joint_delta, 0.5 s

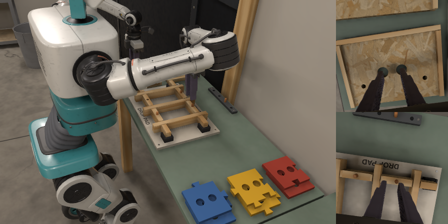R joints 110 26 -111 104 -81 74 -99, 453 -92 92, 10 -1 -99, -11 -99 0, 26. L joints 110 66 -122 121 -90 75 -130, 376 300 33, 0 0 -100, -6 -100 0, 37. Torso joints 318. Base. Camera -125 -842 707, 42 68 -60, 87 -50 5

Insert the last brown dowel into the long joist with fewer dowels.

R416414497223451466338500 L499500500499500499500500 B500500500
